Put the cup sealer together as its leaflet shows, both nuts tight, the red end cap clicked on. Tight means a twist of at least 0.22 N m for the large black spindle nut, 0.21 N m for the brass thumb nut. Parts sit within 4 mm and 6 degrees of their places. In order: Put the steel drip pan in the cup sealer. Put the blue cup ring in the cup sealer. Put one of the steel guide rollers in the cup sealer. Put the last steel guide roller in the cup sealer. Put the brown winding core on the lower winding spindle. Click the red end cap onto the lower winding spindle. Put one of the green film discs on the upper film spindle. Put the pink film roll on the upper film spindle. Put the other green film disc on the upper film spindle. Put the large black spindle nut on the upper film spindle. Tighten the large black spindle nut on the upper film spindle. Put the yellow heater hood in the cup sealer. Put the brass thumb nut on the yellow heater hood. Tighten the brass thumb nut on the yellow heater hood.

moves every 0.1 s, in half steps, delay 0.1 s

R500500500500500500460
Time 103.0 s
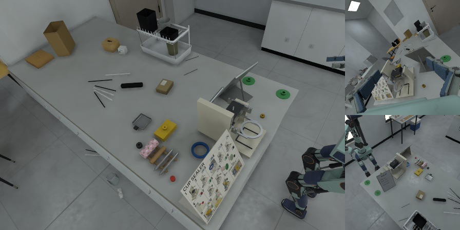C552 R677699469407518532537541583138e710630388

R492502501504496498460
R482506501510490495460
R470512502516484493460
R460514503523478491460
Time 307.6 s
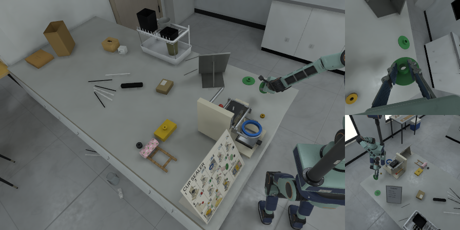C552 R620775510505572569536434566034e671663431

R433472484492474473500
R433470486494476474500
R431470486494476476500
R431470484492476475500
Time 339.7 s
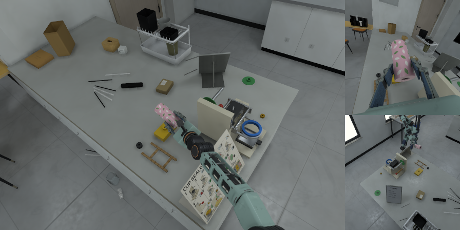C552 R469705398455536582570457557057e536660262

B531462500
B530464500
B529465500
B528466500
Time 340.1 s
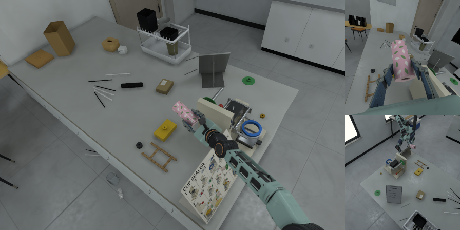C552 R490705399455536582570457557057e558660263

B526468500
B524471500
B523472500
B521475500
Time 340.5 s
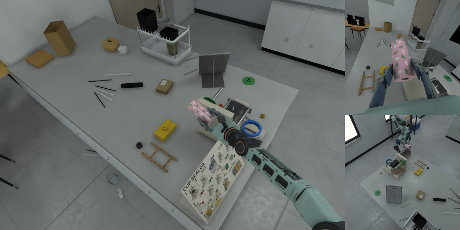C552 R509705399455536582570457557057e576660263

B519477500
B517480500
B515482500
B512485500
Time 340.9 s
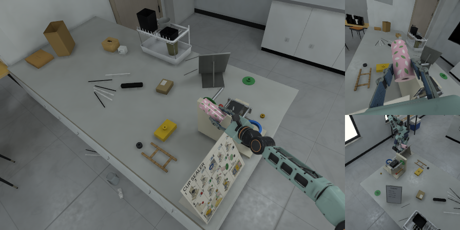C552 R525705400455536582570457557057e589660264

B510488500
B507492500
B505495500
B502497501
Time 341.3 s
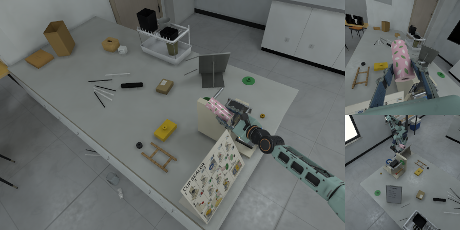C552 R532705400455536582570457557057e596660264

B505498506
B514496517
B527494531
B539492543
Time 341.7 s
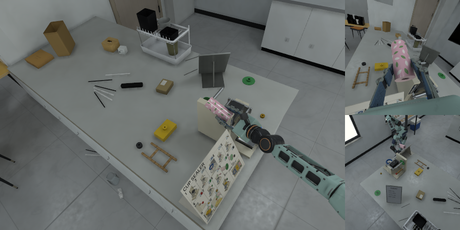C552 R530705401453535581569457558057e598660267

B549490554
B555488563
B560488569
B562488571
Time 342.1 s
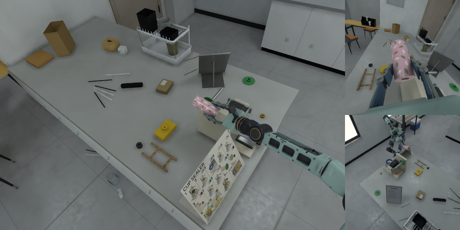C552 R517705408443536574561457567057e602660287

B561489570
B558489567
B552490560
B545491552
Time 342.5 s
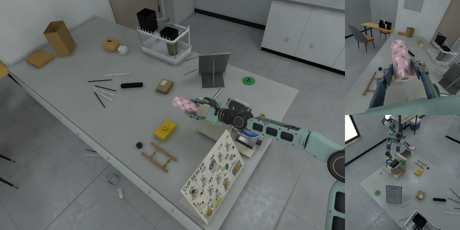C552 R491706415427536558543457580057e603660314

B535492541
R500498498500500502500 B524494528
B512497514
B505499504
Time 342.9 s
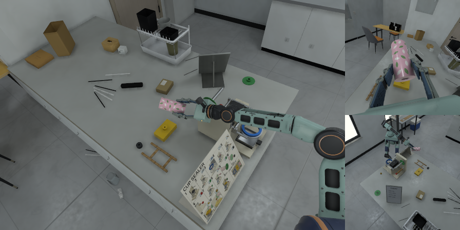C552 R476706416420536548532458585057e601660331

B505497500
B512493499
B519488499
B526485500
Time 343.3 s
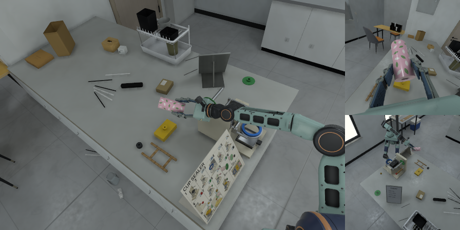C552 R477705418420535548532458585057e602660334

B532482500
B537479500
B542476500
B546473500
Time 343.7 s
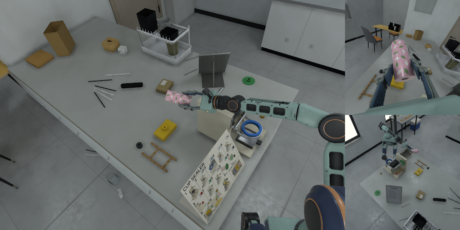C552 R486706430420536548532458585057e612660346

B550472499
B554469499
B556468500
B559466500
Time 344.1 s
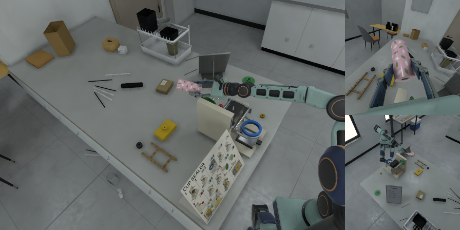C552 R502706451420536548532458585057e627660366

B560466499
B561465499
B562465500
B562464500
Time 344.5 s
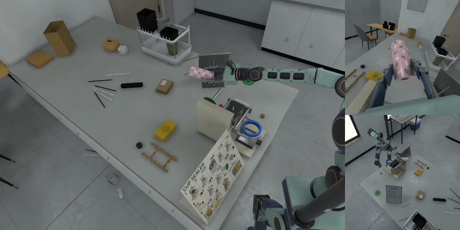C552 R520706475420535548532458585057e645660391

B560465499
B559466499
B557468500
B554469500
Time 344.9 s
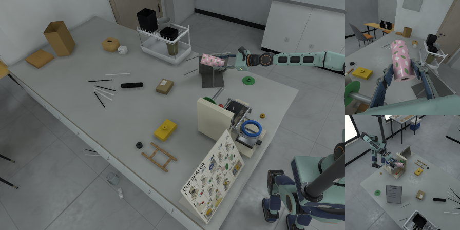C552 R539706500420535548532458585057e664660416

B550471499
B546474499
B542476500
B537479500
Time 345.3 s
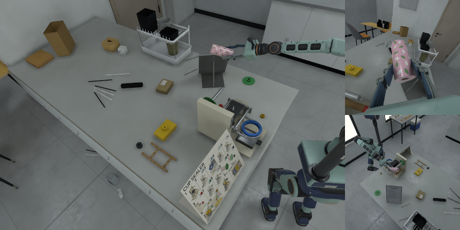C552 R553706519420535548532458585057e680660436

B532481500
B526485500
B520489500
B514492499
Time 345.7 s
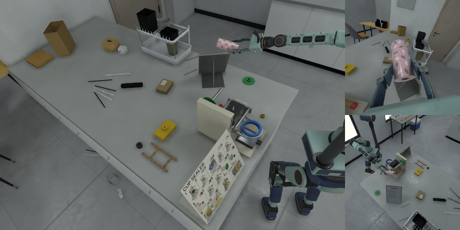C552 R565706535420535548532458585057e690660450

B508496499
hold
hold
hold
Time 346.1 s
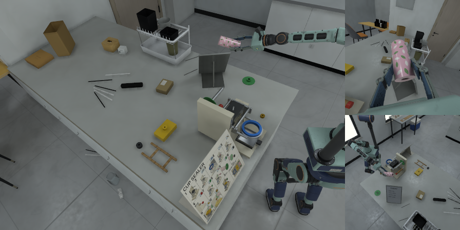C552 R568706539420535548533458585057e693660453

hold
hold
hold
R511502483504492498500
R522504463508484497500
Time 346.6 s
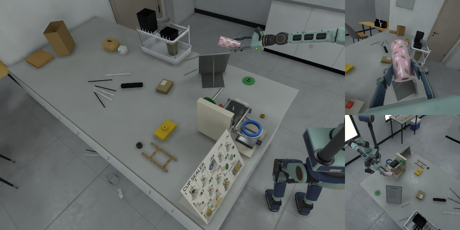C552 R568706538420535548533458585057e692660453

R531508456510476497500
R525514455512470497500
R512522467512466495500
R502528474512466495500
